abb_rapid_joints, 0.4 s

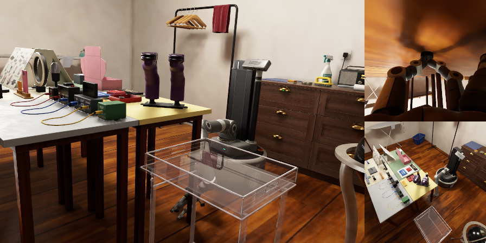R joints -14 76 34 80 -121 83 30, 688 222 33, 49 -50 -71, 75 66 4, 0, tips 0 -7 174, 30 126 156, 0 16 177, -30 126 155. Torso joints 64. Base. Camera 1716 1571 1017, -59 -77 -23, -80 59 6
MoveAbsJ [-13.7,76.1,33.9,79.8,-121.1,83.4,30.3], vmax, fine, tool0;
g_MoveTo 0.0;
Set_thumb [0.0,-6.9,173.8];
Set_index [30.3,125.9,155.5];
Set_middle [0.0,15.7,177.1];
Set_ring [-30.3,126.0,155.4];
Set_torso [64.0];
Set_base [0.0,0.0,0.0];

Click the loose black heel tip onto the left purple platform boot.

MoveAbsJ [-13.6,75.6,34.0,80.2,-120.8,83.5,30.1], vmax, fine, tool0;
Set_thumb [0.0,-1.2,171.6];
Set_index [30.3,126.0,155.5];
Set_middle [0.0,9.0,174.8];
Set_ring [-30.3,126.4,155.0];
